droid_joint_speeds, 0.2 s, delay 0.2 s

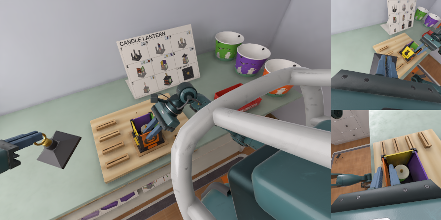R joints 50 16 -38 104 -103 87 -27, 442 41 912, 0 75 -67, 100 0 1, 19. L joints 41 53 10 106 -89 96 -16, 473 339 1065, 59 -59 -55, -70 -71 0, 5. Torso joints 278. Camera 97 124 1428, 61 -28 -74, -45 -89 -3

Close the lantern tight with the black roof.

[0.03, 0.01, 0.02, 0.02, 0.03, 0.03, 0.02, 0.83, 0.00, 0.00, 0.00, 0.00, 0.00, 0.00, 0.00, 1.00, 0.000]
